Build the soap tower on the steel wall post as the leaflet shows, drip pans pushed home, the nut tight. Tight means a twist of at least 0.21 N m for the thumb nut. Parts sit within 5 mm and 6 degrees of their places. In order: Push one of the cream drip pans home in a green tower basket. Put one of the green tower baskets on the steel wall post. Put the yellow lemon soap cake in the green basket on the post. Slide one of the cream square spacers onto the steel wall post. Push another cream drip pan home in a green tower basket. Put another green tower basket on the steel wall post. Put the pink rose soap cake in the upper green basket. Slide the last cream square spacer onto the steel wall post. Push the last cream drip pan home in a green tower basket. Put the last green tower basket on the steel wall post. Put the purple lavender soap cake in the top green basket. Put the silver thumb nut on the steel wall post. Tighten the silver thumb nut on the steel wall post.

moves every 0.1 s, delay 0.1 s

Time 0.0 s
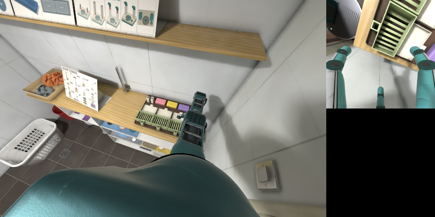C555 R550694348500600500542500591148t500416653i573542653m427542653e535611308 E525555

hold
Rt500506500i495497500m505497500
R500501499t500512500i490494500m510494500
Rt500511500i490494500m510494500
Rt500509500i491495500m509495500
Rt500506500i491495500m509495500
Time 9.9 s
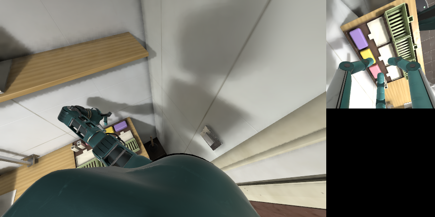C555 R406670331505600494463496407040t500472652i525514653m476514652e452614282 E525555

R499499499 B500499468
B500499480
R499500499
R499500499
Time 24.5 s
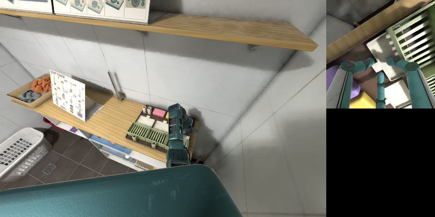C549 R534683352496599490402494483036t500474653i522513652m477513652e517628288 E583549

R501492503500497500500t500509500i493496500m507496500
R502491504500494500500t500513500i490494500m510494500
R502493505501489500500t500512500i490494500m510494500
R502497506501484501500t500506500i495497500m504497500
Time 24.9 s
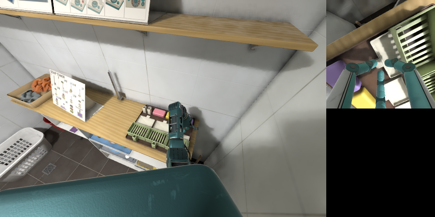C549 R535679353496599490403494477018t500484653i516509653m484509653e517628289 E583549

R502500505501482502500t500503500i496497500m505497500
R503500506502481502500t500503498i496498498m504498498
R502501506502480501500t500507497i492495496m508495496
R502501506501480501500t500499500i499500500m501499500
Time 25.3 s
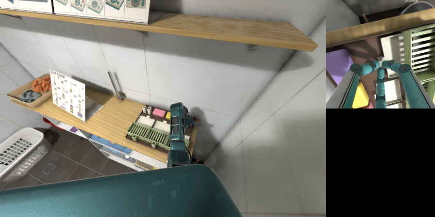C549 R536679356497600491413493451005t500490652i510506652m490506652e518629287 E583549

R502501506501480501500t500498501
R503500506502481502500
R502500506502481502500
R502501506502480502500
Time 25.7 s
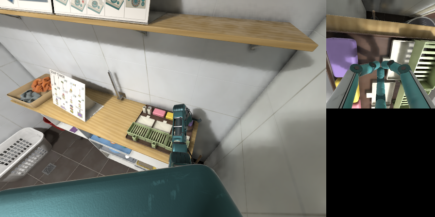C549 R536680358498600492428492431005t500489652i509505652m491505652e520630286 E583549

R502501506501480501500
R502501505501481501500
R502501505502483502500
R502504504502485502500
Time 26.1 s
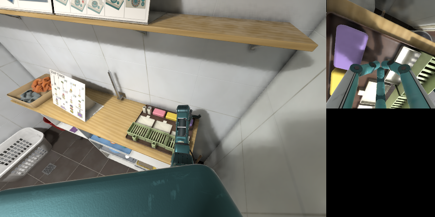C549 R537680361498600493454492412005t500489652i510506652m490506652e522631285 E583549

R501508502501490501500
R500511499
R498510495500499500500
R496507490
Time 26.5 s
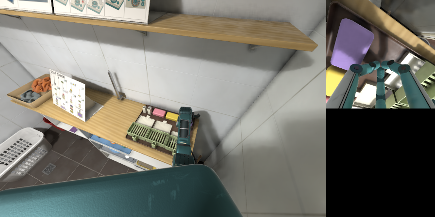C549 R538684361497600493465493407005t500489652i510506652m490506652e523631284 E583549

R495503486
R494501483
R493500482
R493500483
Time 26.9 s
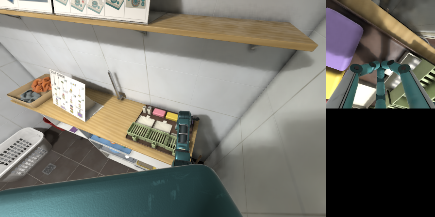C549 R536685356498600494465493407005t500489652i510506652m490506652e522636279 E583549

R494500485
R495500487
R497500489
R498500492
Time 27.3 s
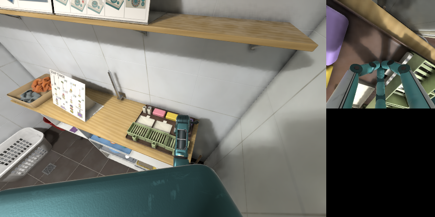C549 R533685349498600494465493407005t500489652i510506652m490506652e520639273 E583549

R498500495
R499500497
hold
R500500499
hold
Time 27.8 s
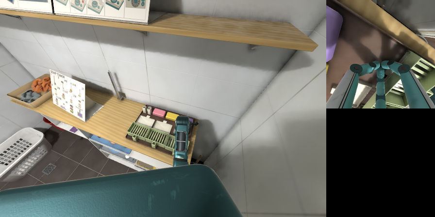C549 R532685347498600494465493407005t500489652i509505652m490506652e520641271 E583549

hold
R500498500
R501495501t500496500i504502500m497502500
R501487503t500491500i509505500m491505500
R501480504t500486500i512507500m487507500
R501477503
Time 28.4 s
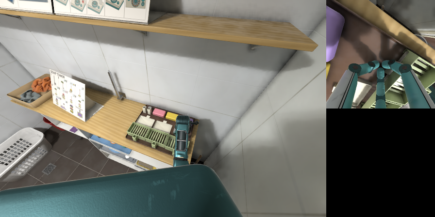C549 R533682348497600493465493407012t500485652i513507652m488507652e520640272 E583549

R501478501
R500483500
R500489500
R500495500
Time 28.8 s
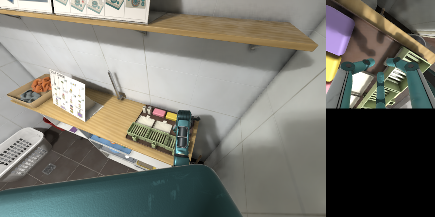C549 R533673349497600494465493407034t500475652i522513652m478513652e520638274 E583549

hold
hold
hold
R500497500e500497500
R500491500e500491500
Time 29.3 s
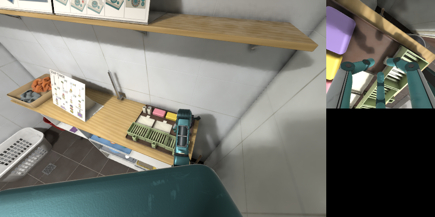C549 R533672349497600493465493407035t500474652i522513652m477513652e520638275 E583549

R500485500e500485500
R500480500e500481500
R500475500e500478501
R500473500e500477501
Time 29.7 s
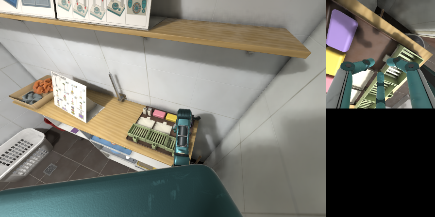C549 R533672349497600493465493407035t500474652i522513652m477513652e521638275 E583549

R500475500e500478501
R500480500e500479500
R500480500e500479500
R500479499e500479500
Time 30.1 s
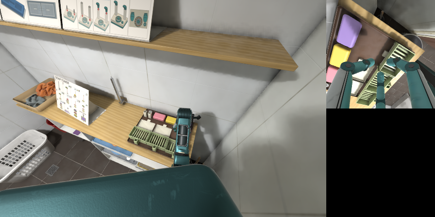C549 R533670349498600494465493407035t500474652i522513652m477513652e521638276 E583549

R500478500e500479500
R500479500e500479500
R500481500e500479499
R500479500e500479499
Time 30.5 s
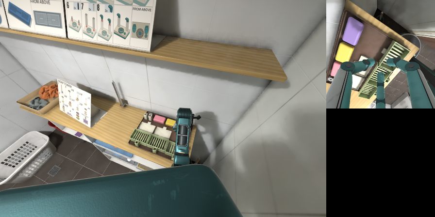C549 R533670349497600494465493407035t500474652i522513652m477513652e521638276 E583549

R500479500e500479500
R500479500e500480500
R500480499e500480500
R500479500e500479500
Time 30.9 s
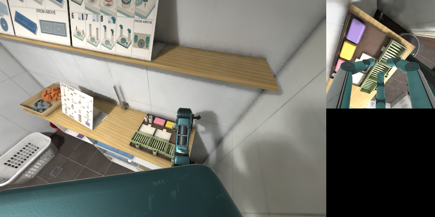C549 R533671349497600493465493407035t500474652i522513652m477513652e521637276 E583549

R500480500e500479499
R500483500e500480498
R500489499e500485498
Re500492499
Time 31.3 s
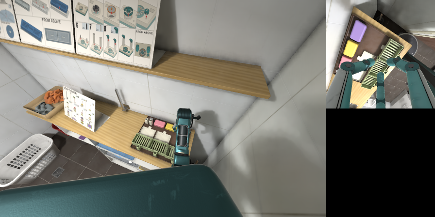C549 R533671349497600494465493407035t500474652i522513652m477513652e521637275 E583549

R500499500
hold
hold
hold
R500501499501505502500
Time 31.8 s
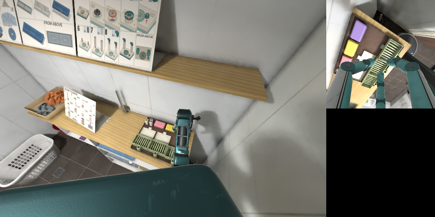C549 R533672349497600493465493407035t500474652i522513652m477513652e520638275 E583549

R500504499501511504500
R500507498501519506500
R499509497502524508500
R499511496502527509500
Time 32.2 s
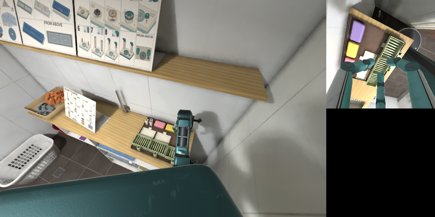C549 R533674348491600496452492413035t500474652i522513652m477513652e521638274 E583549

R498511496502528510500
R498511497501528510500
R499512497501528510500
R499512497500528510500
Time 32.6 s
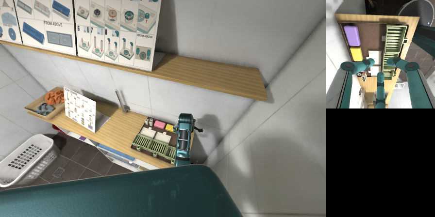C549 R531679347477597505423485438035t500474652i522513652m477513652e521640272 E583549

R499512497500528509500
R498512497500528509500
R498512496499528510500
R498512496499528510500
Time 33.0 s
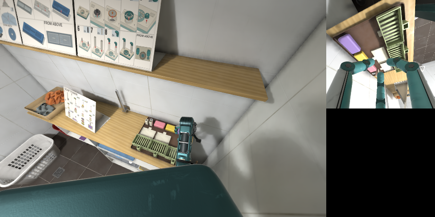C549 R531684346468593517407473474035t500474652i522513652m477513652e522641269 E583549

R498512497499528510500
R497512497498528510500
R497512497498528510500
R497512497498528510500
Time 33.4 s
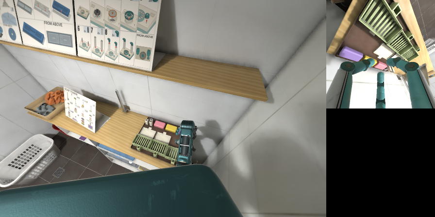C549 R530689345464589529410459513035t500474652i522513652m477513652e522642267 E583549

R498512496497528510500
R497511496497528510500
R497511497497527510500
R497511497496527511500
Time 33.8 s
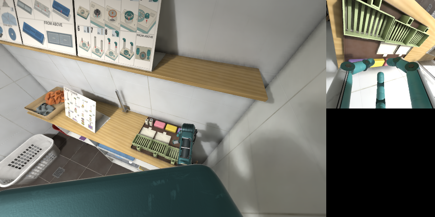C549 R529693344465585540426449545035t500474652i522513652m477513652e522643265 E583549

R497511496496528511500
R497510496496528510500
R497510496496527510500
R497509496495527511500
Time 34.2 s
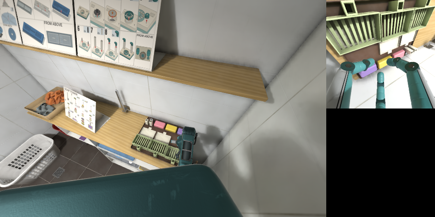C549 R527698343471582548459443571035t500474652i522513652m477513652e522644263 E583549

R497509496495527511500
R497508496494527510500
R497508495494527510500
R497507495493527511500
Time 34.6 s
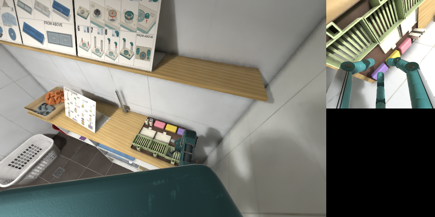C549 R526702341479582553499446584035t500474652i522513652m477513652e522645262 E583549

R497506495492527511500
R498504495491526510500
R498504494490526510500
R497503494489526510500
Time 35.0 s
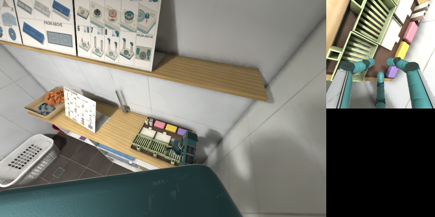C549 R525705339487585550540458581035t500474652i522513652m477513652e523645261 E583549

R497502493489526509500
R498501492488525509500
R498501491486525508500
R498500491485524508500
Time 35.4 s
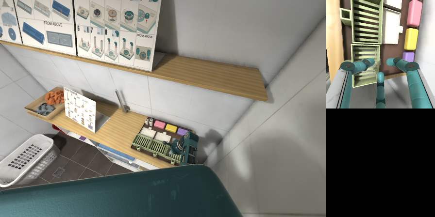C549 R524706336493592538576480562035t500474652i522513652m477513652e524645261 E583549

R498500491484524507500
R498499490483523506500
R498499488481522505500
R498500485478518503500
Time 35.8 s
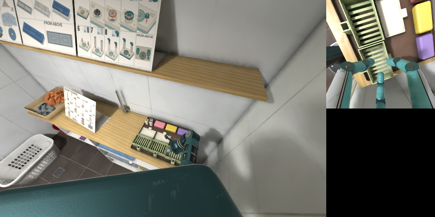C549 R523706332493597521593498537035t500474652i522513652m477513652e525643264 E583549

R498501483477513502500
R498506483479505501500
R498511485484499500500
R499511490490497500500
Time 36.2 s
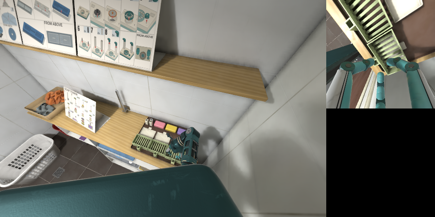C549 R522707324491599488599510513035t500474652i522513652m477513652e526640270 E583549

R500509495
R500505498
hold
R500500500
